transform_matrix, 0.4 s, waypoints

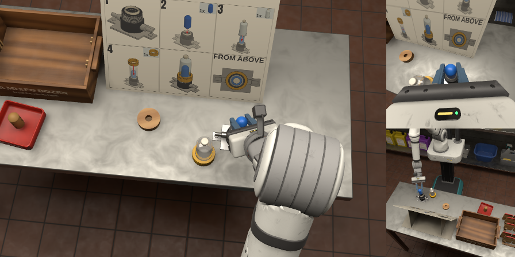R 593 -51 115, 71 22 -67, 30 -95 0, 27. Camera 139 58 1192, 37 0 -93, 2 -100 0
matrix: 0.640 0.298 0.708 0.593 0.199 -0.955 0.221 -0.051 0.742 0.000 -0.671 0.115; gripper: 0.027

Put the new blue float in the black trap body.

matrix: 0.639 0.298 0.709 0.596 0.206 -0.955 0.215 -0.049 0.741 0.008 -0.672 0.106; gripper: 0.023
